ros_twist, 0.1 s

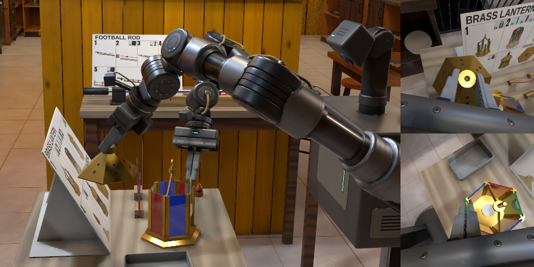R 465 -95 991, 19 51 -84, 94 -35 0, 2. L 668 16 1112, 52 -31 -80, -50 -86 0, 29. Camera 683 1446 1559, -15 -95 -28, -99 15 3

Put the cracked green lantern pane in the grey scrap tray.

right_twist: {linear: {x: 0.001, y: -0.001, z: 0.140}, angular: {x: 0.00, y: 0.00, z: 0.00}}
right_gripper: {position: 0.000}
left_twist: {linear: {x: 0.000, y: 0.000, z: 0.000}, angular: {x: 0.00, y: 0.00, z: 0.00}}
left_gripper: {position: 0.000}
